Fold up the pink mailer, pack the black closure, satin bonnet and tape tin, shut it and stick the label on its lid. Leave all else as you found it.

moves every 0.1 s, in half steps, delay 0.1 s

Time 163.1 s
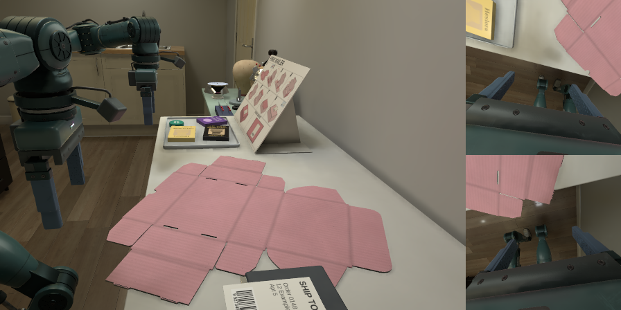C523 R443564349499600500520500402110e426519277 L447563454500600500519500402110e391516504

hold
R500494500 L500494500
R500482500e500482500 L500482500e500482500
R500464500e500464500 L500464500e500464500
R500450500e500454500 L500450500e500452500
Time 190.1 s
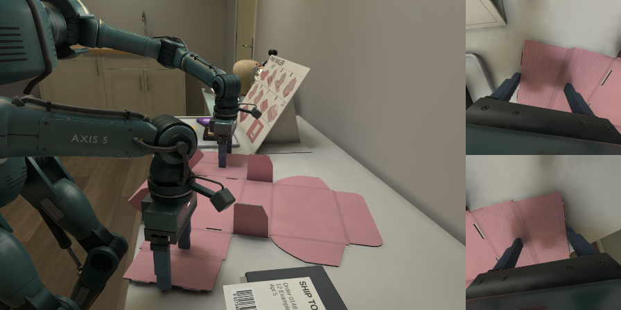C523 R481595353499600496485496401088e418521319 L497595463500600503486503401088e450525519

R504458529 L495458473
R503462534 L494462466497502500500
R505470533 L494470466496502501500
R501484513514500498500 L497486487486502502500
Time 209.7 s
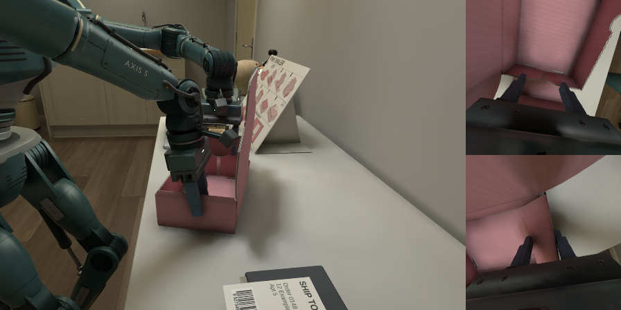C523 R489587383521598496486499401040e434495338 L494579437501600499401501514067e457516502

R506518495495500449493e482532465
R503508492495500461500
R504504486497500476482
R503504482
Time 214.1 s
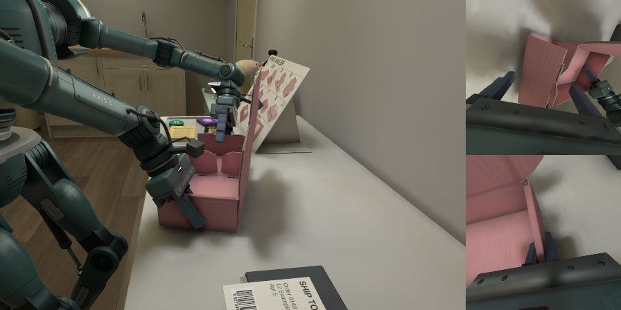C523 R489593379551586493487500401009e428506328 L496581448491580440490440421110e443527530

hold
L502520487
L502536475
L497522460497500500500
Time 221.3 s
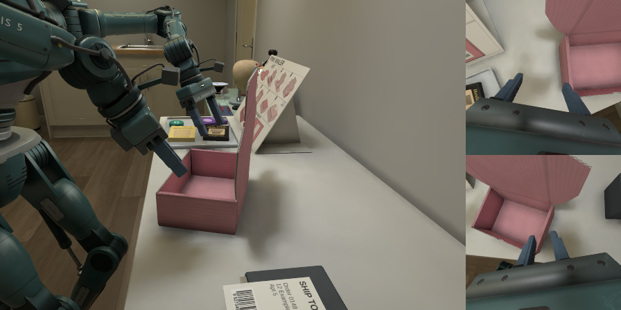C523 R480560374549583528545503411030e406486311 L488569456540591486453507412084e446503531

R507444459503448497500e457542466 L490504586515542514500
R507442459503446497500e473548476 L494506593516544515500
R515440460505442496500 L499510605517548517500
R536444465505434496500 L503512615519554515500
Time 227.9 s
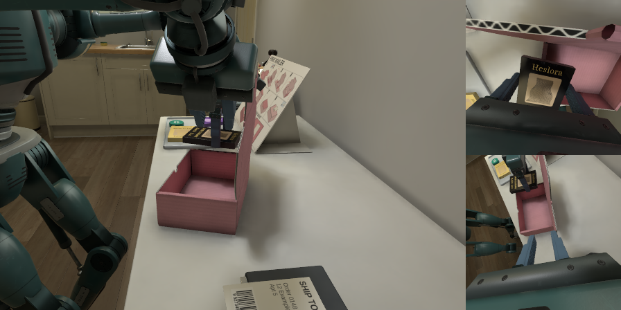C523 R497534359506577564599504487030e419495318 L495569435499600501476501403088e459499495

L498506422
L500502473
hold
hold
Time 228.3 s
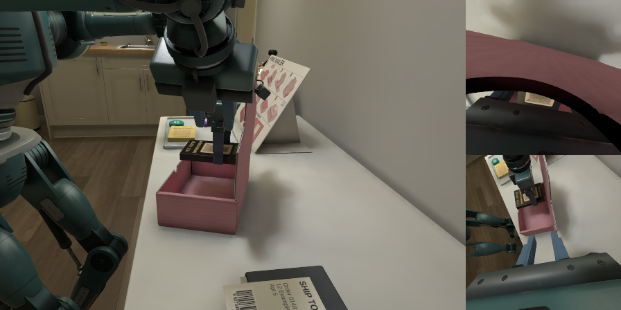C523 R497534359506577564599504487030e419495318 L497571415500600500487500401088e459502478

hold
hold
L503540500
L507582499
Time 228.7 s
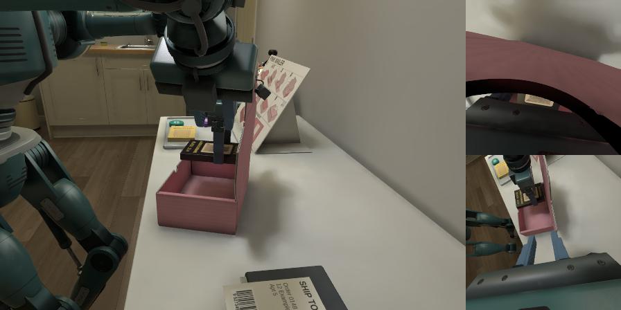C523 R497534359506577564599504487030e419495318 L497571416500600500486500401088e459502479

L506606500e497554479
L506598500
L500570500
L498542501500500500511
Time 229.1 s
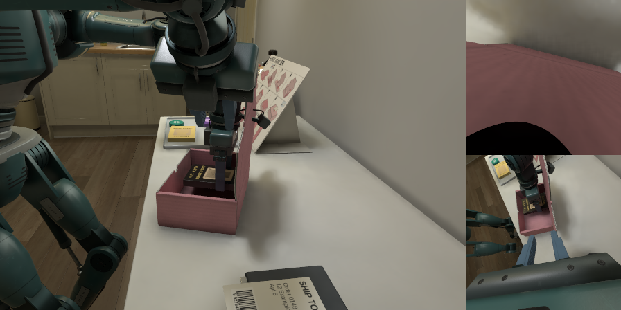C523 R497534359506577564599504487030e419495318 L498589415500600500486500401088e458512475

L502514499
L500504500
hold
hold
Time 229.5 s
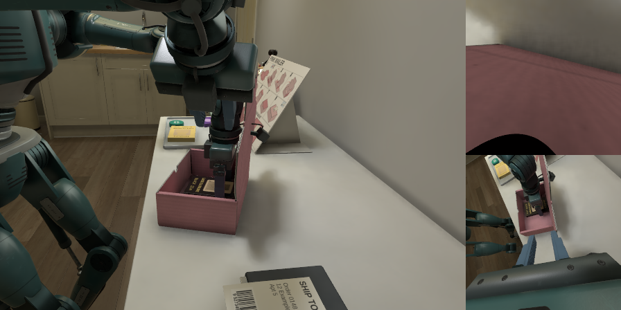C523 R497534359506577564599504487030e419495318 L498595415500600500486500401099e458516474

hold
L500470500
L496438501500500500497
L480402507
L460388524e508422560
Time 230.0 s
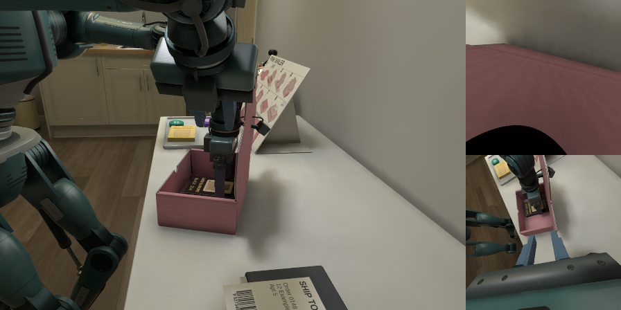C523 R497535359506577564599504487030e419495318 L498589415500600500486500401097e458512476

L457408567500492500500e502426597
L462446611500482500500e493448626
L469478637500478503500e481468639
L472490644500478503500
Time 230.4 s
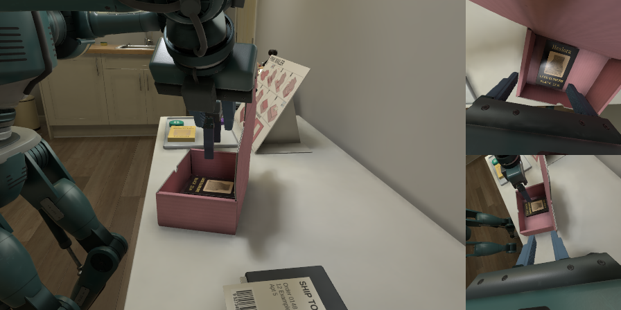C523 R496535359506577564599504487030e419495318 L490571428501600500492500400096e459498494

L475496647501478502500
L476498649501478502500
L482500649501478502500e437496619
L486504648501478502500e429502610
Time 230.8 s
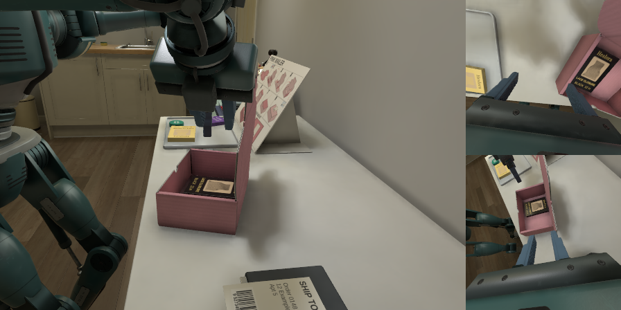C523 R497534359506577564599504487030e419495318 L485569458500600500508500400096e450496522

L489508648501478502500e424506599
L491510647501478502500
L494508644500480500500
L493508647500480500500
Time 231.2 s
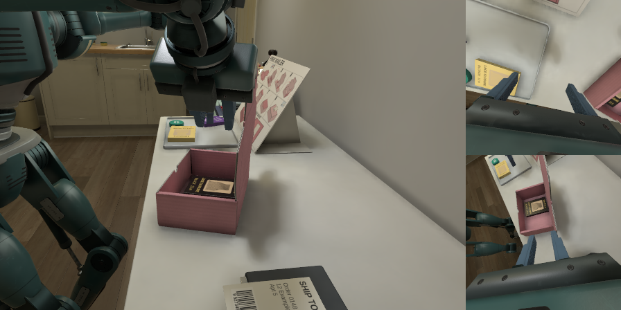C523 R497535359506577564599504487030e419496318 L482570488500600500523500403096e435497543

L492508648501478502500
L492508645501478502500e429516544
L493508647501478502500e431514537
L495508646500480500500e440516529
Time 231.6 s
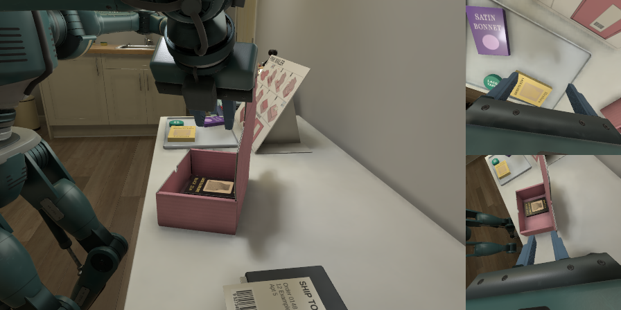C523 R497534359506577564599504487030e419495318 L481572518500600499538500407096e417502556

L495508646502480499500e449516521
L494508636502480499500e462510515
L496504586
L498502534501494502500
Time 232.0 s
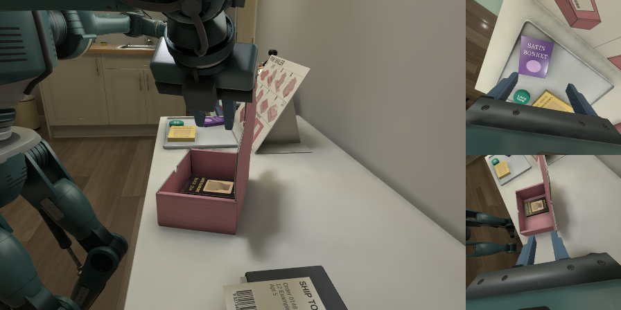C523 R497534359506577564599504487030e419495318 L479573548500600499551499414096e406505561

hold
hold
hold
hold
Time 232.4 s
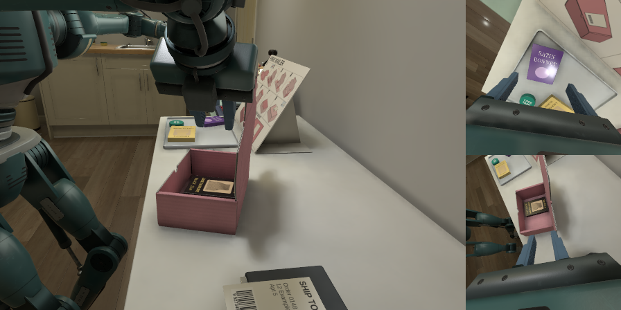C523 R497534359506577564599504487030e419495318 L479574552500600500553500415096e406505561

L500500497
hold
L502500499
hold
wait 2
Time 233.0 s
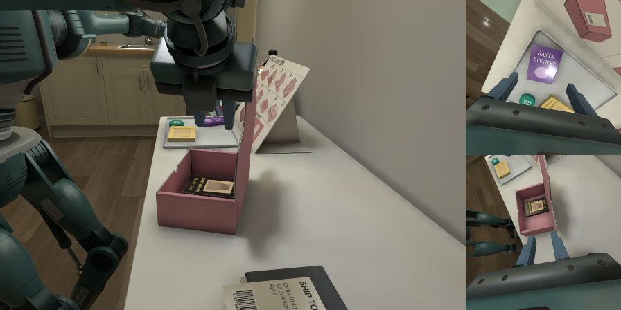C523 R497534359506577564599504487030e419495318 L479574552500600500553500415096e406505561

L505532506500502500500
L512564511500504500500
L511582512
L509578508
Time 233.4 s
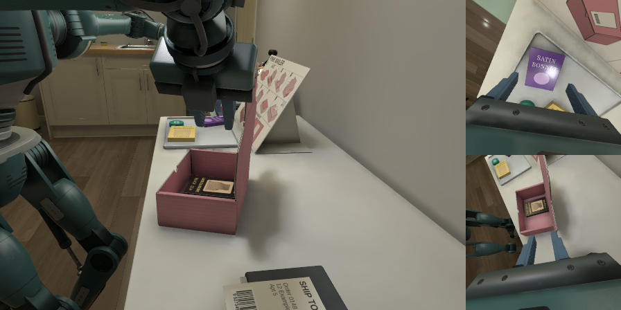C523 R497534359506577564599504487030e419495318 L481582554499600500552500414096e408505560

L503564503
L501548502
L500526500
hold
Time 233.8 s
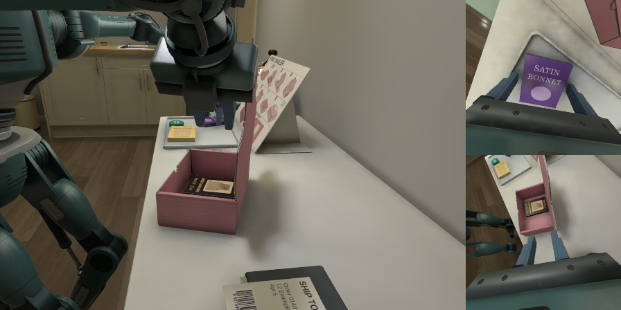C523 R497534359506577564599504487030e419495318 L481594554499600500552500414096e413507558

L500500500
L500498500502500499497
hold
L500500500500500500497
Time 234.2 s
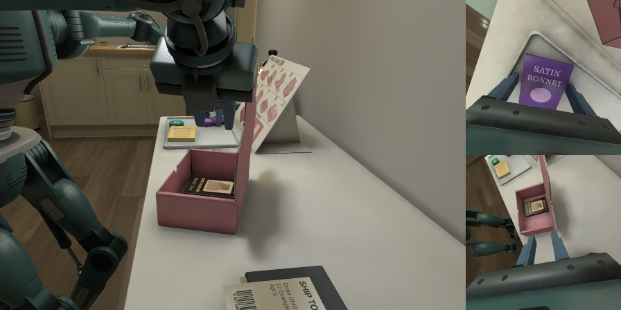C523 R497534359506577564599504487030e419495318 L481595554500600500552500414094e414508558

hold
L500500500500500500497
hold
L500500500500500500497
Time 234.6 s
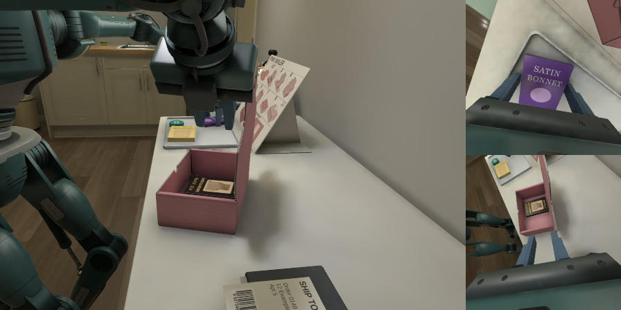C523 R497534359506577564599504487030e419495318 L481595554500600500552500414088e414508558

hold
L500500500500500500497
hold
L500500500500500500497
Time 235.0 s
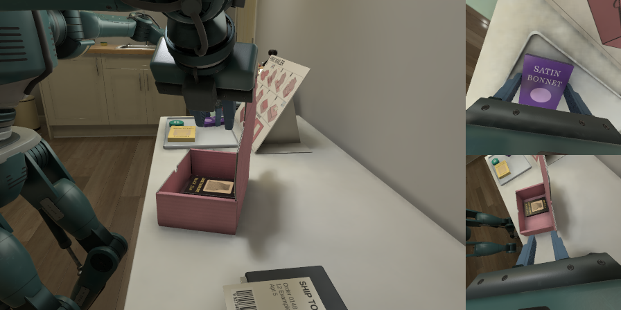C523 R497534359506577564599504487030e419495318 L481595554500600500552500414082e414508558

hold
L500500500500500500497
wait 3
L500484500
L500464497
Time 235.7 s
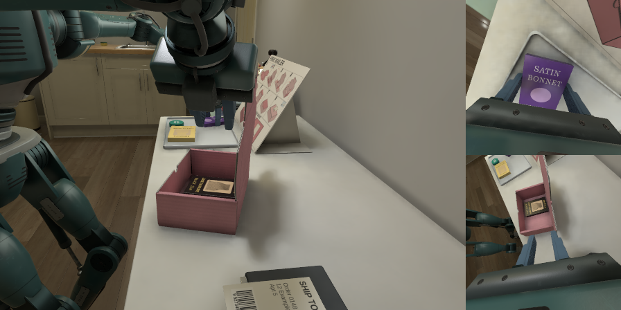C523 R497534359506577564599504487030e419495318 L481595554500600500552500414078e414508558

L501428489499502498500
L500404470500504500500
L501420432500510500500e496482501
L504456393500518500500e519482491
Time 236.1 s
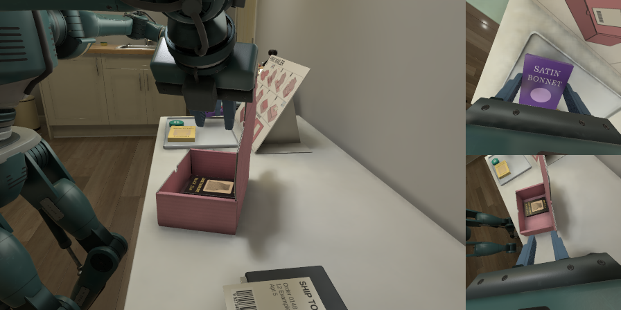C523 R497534359506577564599504487030e419495318 L481582551500600500550500414078e409506560

L505480373498520501500e538486483
L504486368500520503500e547486477
L504486371500520500500e553486472
L504486368500522500500e556480467
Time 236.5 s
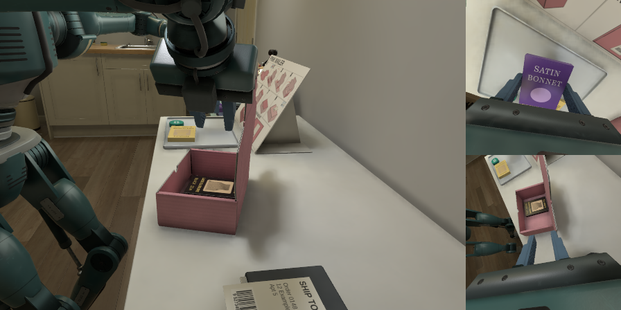C523 R497535359506577564599504487030e419495318 L482575531500600500540500409078e416502557

L504486368500520500500e562480459
L505484370500520500500e567484452
L504486368498520501500e570480441
L504488368498520501500
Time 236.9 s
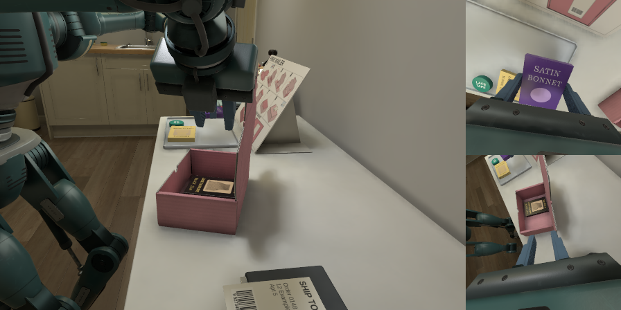C523 R497534359506577564599504487030e419496318 L483572500500600501525501403078e429499549

L507488369500520500500
L511488370499520498500
L515494372497520500500
L518496369497522500500e559494400
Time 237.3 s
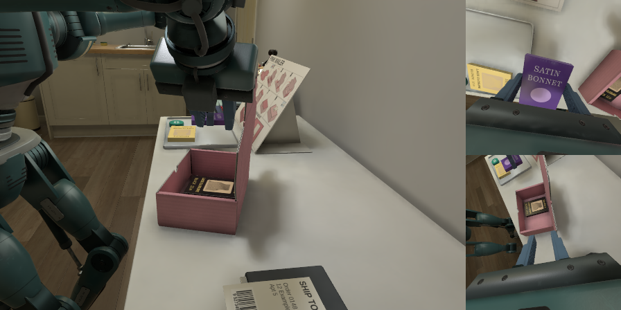C523 R497535359506577564599504487030e419496318 L484570476500600501512501401078e443496533

L524498370500522500500e554496389
L528500371500520500500e546506385
L527504373500520500500e534512385
L522506374499518498500e526512378
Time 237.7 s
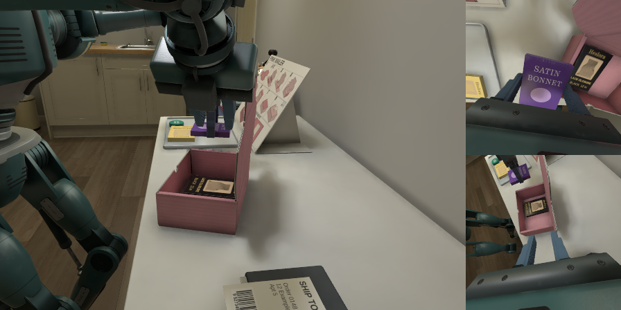C523 R497534359506577564599504487030e419495318 L489569446499600500495500400078e455496510

L512508372499512498500
L502510378
L498508422
L500502473
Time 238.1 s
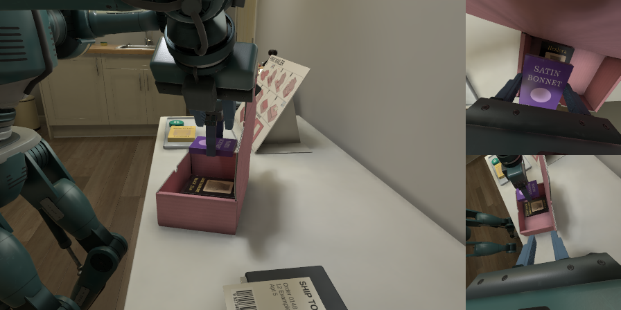C523 R497534359506577564599504487030e419495318 L492570423499600500486500401078e459499485

L503500500
hold
L501506502
L504532502
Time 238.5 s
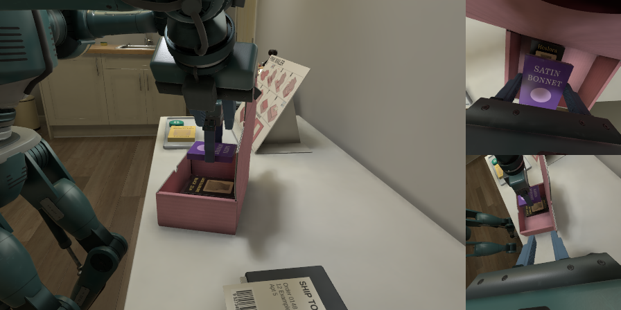C523 R497534359506577564599504487030e419495318 L492571416500600500486500401078e459500481

L506564500
L506582500e499542487
L503580500e498536486
L500560500e498528489
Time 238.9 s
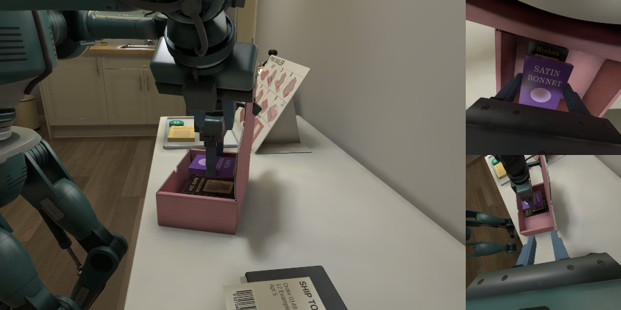C523 R497535359506577564599504487030e419495318 L493582416500600500486500401078e459506480

L500536500500500500511e499522490
L502516499
hold
L500500500
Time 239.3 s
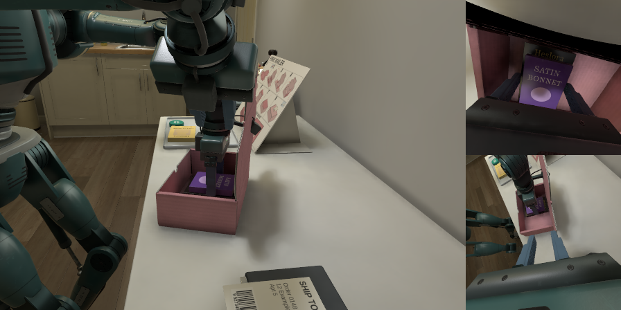C523 R497534359506577564599504487030e419495318 L493591416500600500486500401089e459511478

hold
hold
hold
L500470500
L500438503500500500497
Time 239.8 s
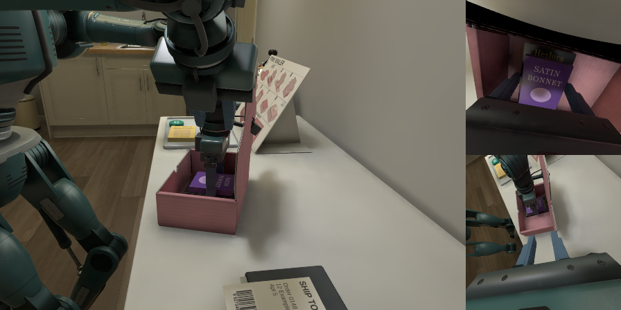C523 R497535359506577564599504487030e419495318 L493591416500600500486500401089e459511478

L493406517500498500500
L483398539500494500497e502432554
L478426578500486500500
L476468615500480500497
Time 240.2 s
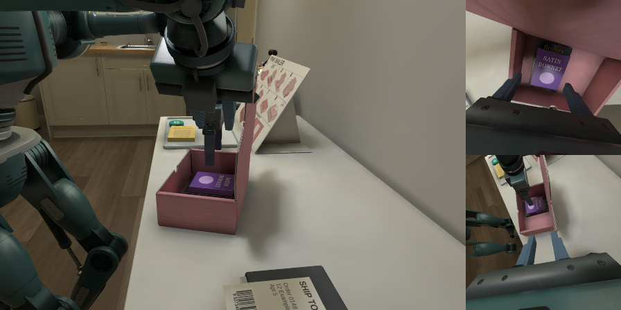C523 R497535359506577564599504487030e419495318 L492574419500600500488500401084e459501485

L476492636501478502500
L476498639501476502497e468482627
L471498637501476502500e457484623
L469500637501476502497e445492623
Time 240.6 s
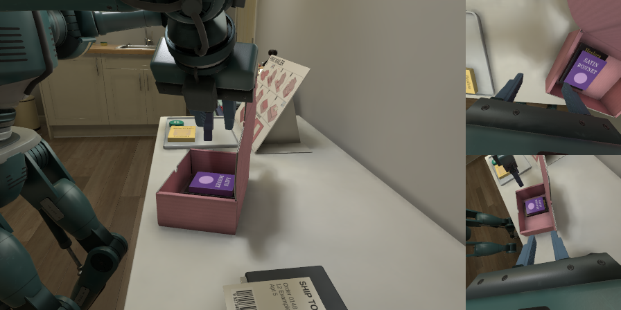C523 R497535359506577564599504487030e419495318 L486570448500600500506500400078e455495510

L462502635501476502500e436500618
L453506632501476502497e425506614
L448506628500476500500e414510608
L445508628500476500500e401518603
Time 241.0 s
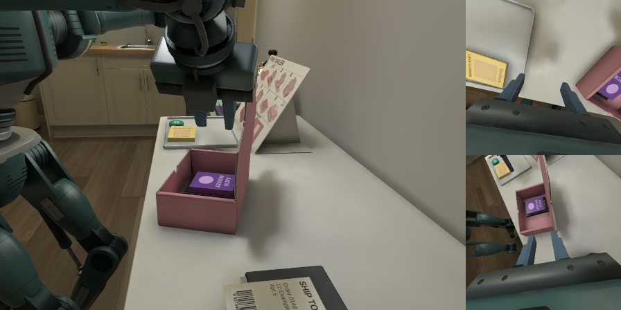C523 R497534359506577564599504487030e419495318 L477570476500600500522500403072e442495535

L444508630501476502500e392522592
L442510628501478502500
L444508627501478502500
L442508625501476502500
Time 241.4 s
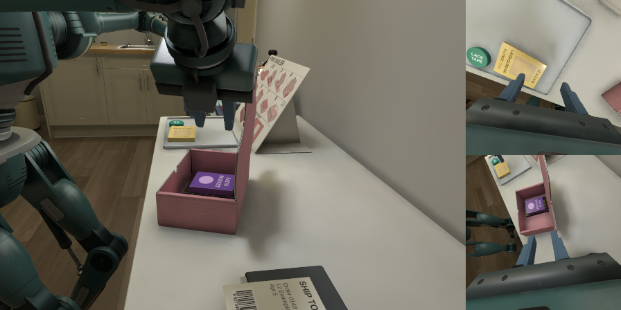C523 R497535359505577564599504487030e419496318 L467571499501600500537499407072e419500555

L444508627501476502500
L442508628501476502500
L442508628501476502500
L446508620501478502500e389544501
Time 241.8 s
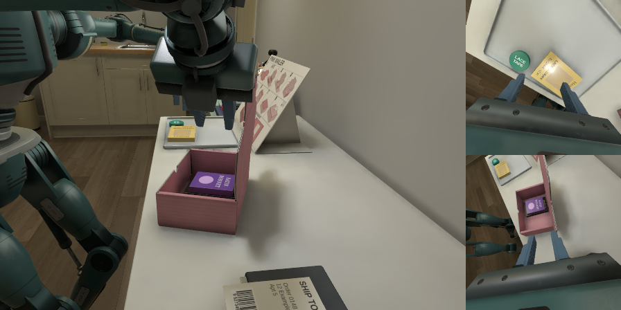C523 R497534359506577564599504487030e419496318 L454573528500600500554499416072e391510564

L465506579501486502500
L488502529
L501500504
hold
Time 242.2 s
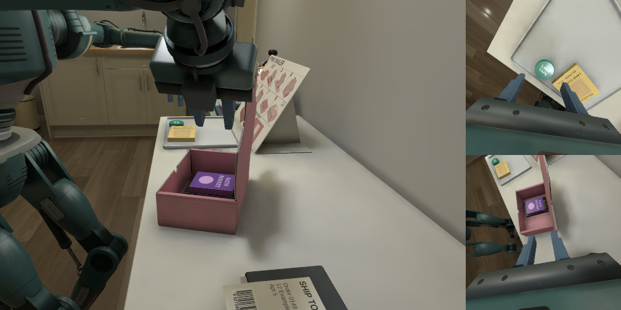C523 R497534359506577564599504487030e419495318 L448574541500600500560500420072e376516564

hold
hold
L501532502
L501566502
L498584501
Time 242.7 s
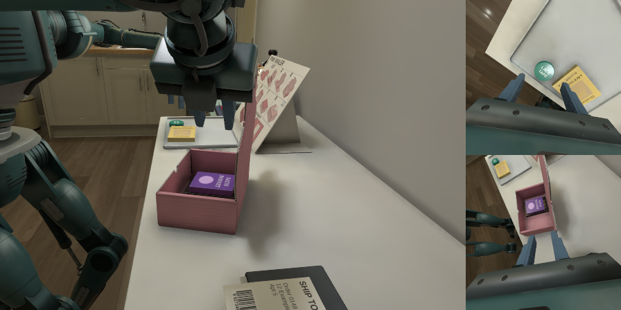C523 R497534359506577564599504487030e419495318 L448578542500600500561500420072e377515564

L500578500
L500564500
L500548500e518484503
L500526500e511490501
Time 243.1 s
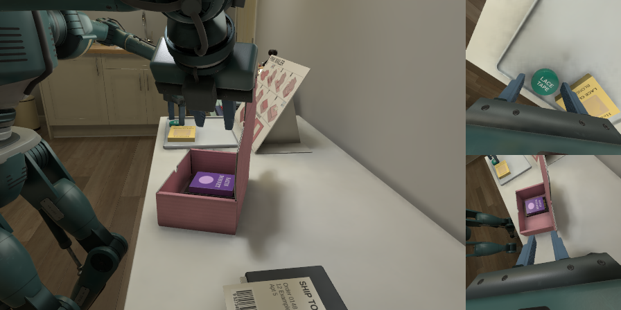C523 R497534359506577564599504487030e419495318 L448592542499600500560500420072e381513565

Le506494500
L501500502500500500497
L500500500500500500500
L500500500500500500497
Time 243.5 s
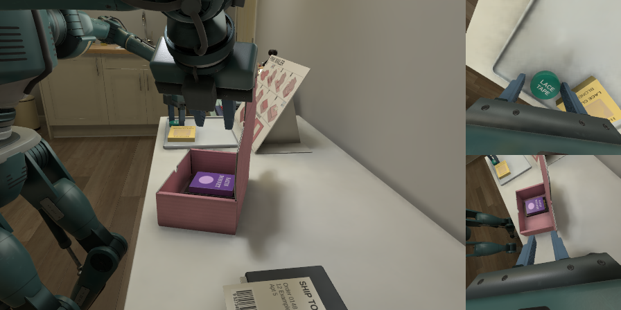C523 R497534359506577564599504487030e419495318 L448595542500600500560500420070e382511565

L500500500500500500497
hold
L500500500500500500497
hold
